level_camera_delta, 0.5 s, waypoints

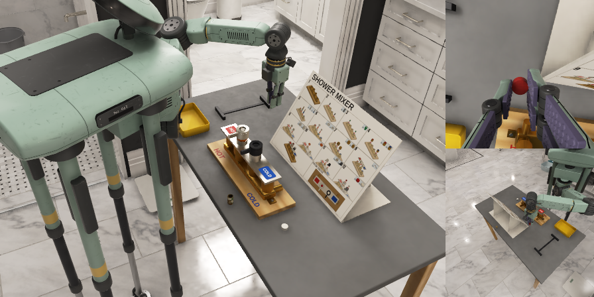R 177 876 1315, 1 100 1, 59 0 -81, 17. Base. Camera 1022, 0 64 77, 100 0 0

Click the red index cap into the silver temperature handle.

R399421335499555501496 B500500500
